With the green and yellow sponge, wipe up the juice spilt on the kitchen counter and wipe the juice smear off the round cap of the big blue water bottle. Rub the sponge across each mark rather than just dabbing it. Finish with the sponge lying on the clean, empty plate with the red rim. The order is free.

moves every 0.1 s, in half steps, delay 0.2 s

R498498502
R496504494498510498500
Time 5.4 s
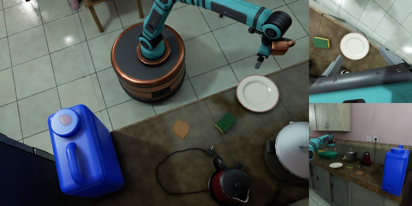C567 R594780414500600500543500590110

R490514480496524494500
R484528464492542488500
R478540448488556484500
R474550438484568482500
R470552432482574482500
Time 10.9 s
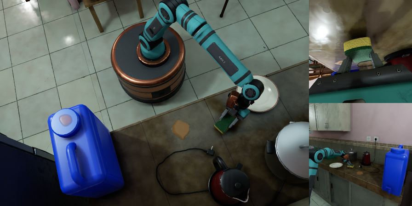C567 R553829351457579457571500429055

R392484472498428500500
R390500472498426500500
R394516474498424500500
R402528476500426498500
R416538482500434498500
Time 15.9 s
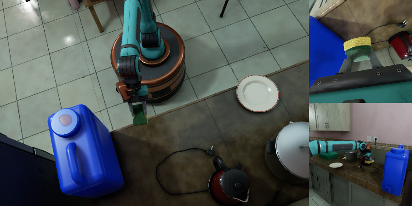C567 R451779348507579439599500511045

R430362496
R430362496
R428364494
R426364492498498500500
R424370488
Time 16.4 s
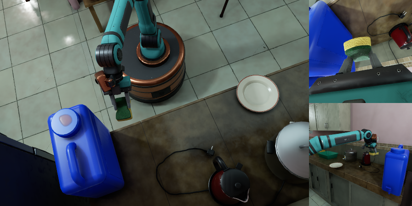C567 R437752346508579439599500513045

R428384486
R434402486500498500500
R448428488
R464450492
R478472496
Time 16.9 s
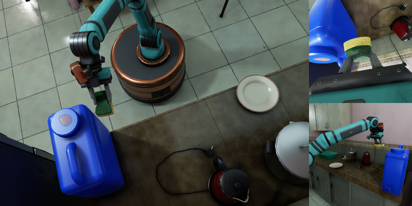C567 R424729344509579439599500514045

hold
hold
hold
hold
hold
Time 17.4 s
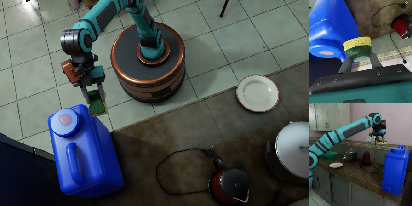C567 R420725342509579439599500515045

R474500490498508500500
R444504474498518500500
R410514456500530500500
R390522446500534500500
R392534450500530500500
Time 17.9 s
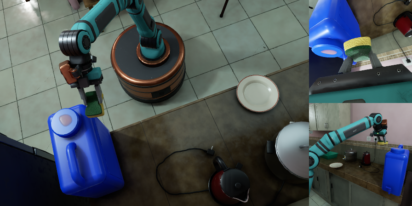C567 R416725340506579439600500510045

R406540462
R418534472
R420522476
R418512474500502502500
R414506472
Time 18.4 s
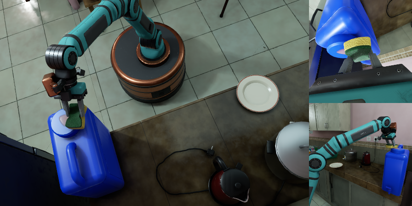C567 R396732331497579438600499495045

R414504470
R416502474
R436502492
R464500514
R508498530
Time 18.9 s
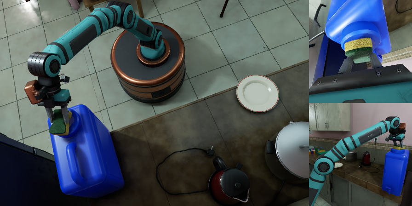C567 R382733326496579439600500494046

R544498536
R570498536
R582498534
R590492536
R594480536500498498500
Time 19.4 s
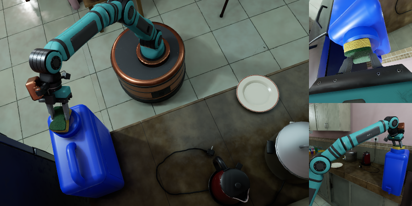C567 R385733330496579438600500494046

R606466542500492498500
R616454546500482498500
R618454546500474500500
R610462544500468500500
R586476534500472500500
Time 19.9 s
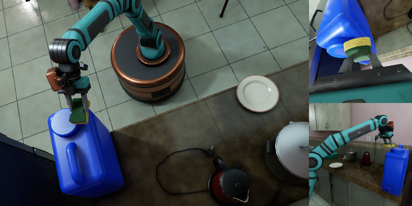C567 R405728337499579438600500499045

R562484526500478500500
hold
R516494508
hold
R502496504500498498500
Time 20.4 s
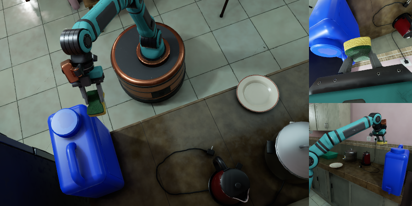C567 R419725342508579439599501514045

hold
hold
hold
hold
hold
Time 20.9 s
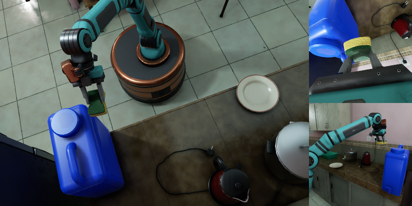C567 R420725342509579439599500515045

R498498506
hold
hold
R498496504
hold
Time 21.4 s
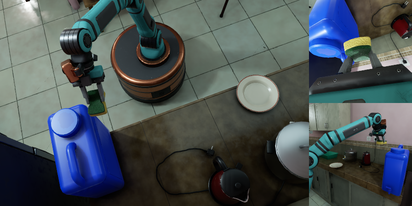C567 R420725343509579439599500515045

hold
R522510510
R548524518500498500500
R582542528500494500500
R606554534500492500500
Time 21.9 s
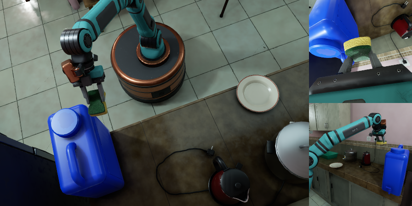C567 R422726343509579439599500515045

R618564536500492500500
R626568538500492500500
R628570540500492500500
R628568540500492500500
R628568540500492500500
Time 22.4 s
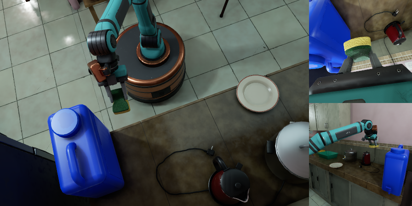C567 R442737348512579440598500519045

R628568540500492500500
R630568540500490498500
R630570540500490498500
R628568540500490498500
R628570540500492500500
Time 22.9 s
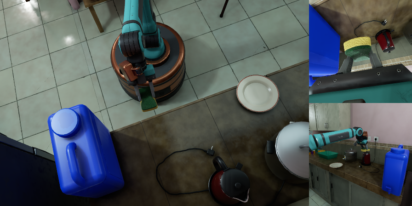C567 R467751355515579440597500525045

R628568540500492500500
R630568540500492500500
R630570540500490498500
R630568540500490498500
R628568540500490498500
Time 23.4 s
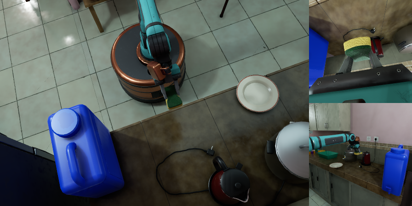C567 R493765362518579441595501530045

R628568540500492498500
R628568540500492500500
R630570540500492500500
R630568540500490500500
R628568538500490498500
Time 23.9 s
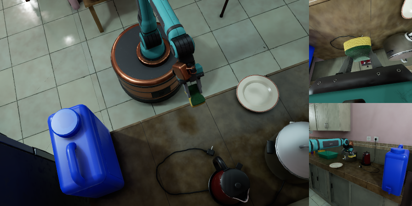C567 R518779369521579442594501535045

R628568540500490498500
R628568538500492498500
R630570540500492500500
R630570540502492500500
R630568540500490500500
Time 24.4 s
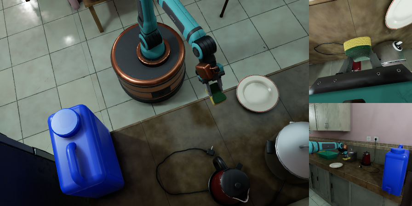C567 R543793376525579443591500540045

R628568538500490498500
R628568538500490498500
R628570540500492498500
R628570540500492500500
R628570540500492500500
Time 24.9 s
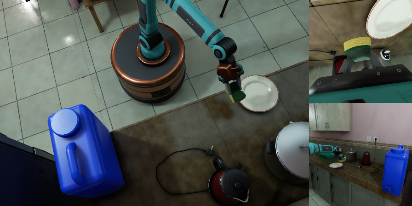C567 R569807383528579445589500546045

R620572536500490500500
R610576534
R594582530500492498500
R578584526500492498500
R560576520
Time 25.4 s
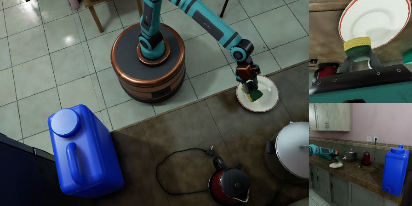C567 R592822390530579446587501550045

R544564514500494498500
R526540510
R512522506
hold
hold
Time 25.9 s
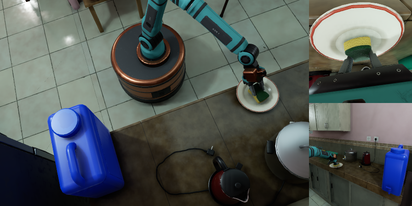C567 R603835393533579448585500553045

hold
hold
R500498502500500500534
hold
hold
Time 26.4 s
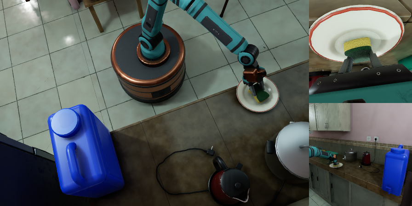C567 R603836393533579448585500553046

hold
R496492502500500500520
R492474512
R486448522500500500511
R478414536
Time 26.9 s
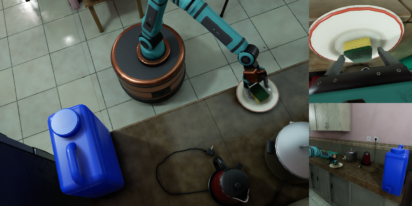C567 R603836393533579448585500553099

R470390546
R468374552
R468370552
R472384546
R476406538
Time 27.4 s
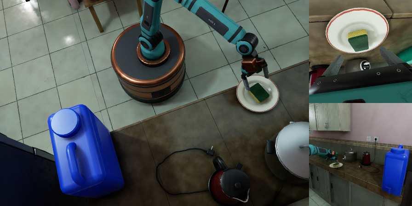C567 R599818400533579448585500553110

R484438526
R490466514
hold
hold
hold
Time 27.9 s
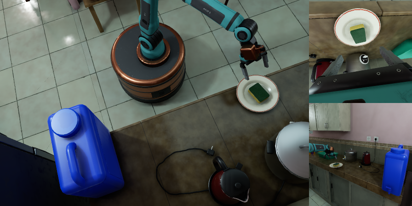C567 R595804406533579448585500553110

hold
hold
hold
R498496500
hold
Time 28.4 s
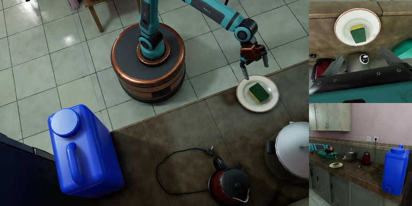C567 R595804406533579448585500553110

hold
hold
hold
hold
hold
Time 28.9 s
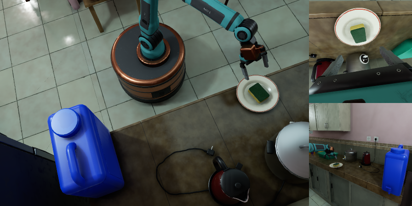C567 R595803406533579448585500553110

hold
hold
hold
hold
hold
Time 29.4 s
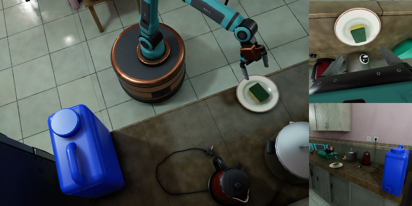C567 R595803406533579448585500553110

hold
hold
hold
hold
hold
